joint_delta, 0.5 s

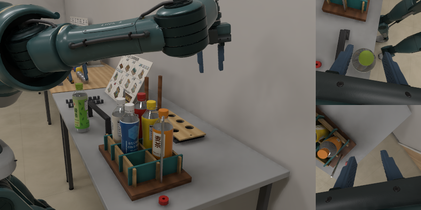R joints 112 64 -94 92 -87 99 -13, 488 -389 1112, 16 -6 -99, 64 -75 15, 46. L joints 94 64 -102 104 -50 72 -80, 400 203 986, -22 -60 -77, -94 34 0, 56. Torso joints 405. Base. Camera -190 -791 1262, 70 63 -33, 67 -74 2

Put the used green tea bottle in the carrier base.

L457493490492481465474500 B500500500
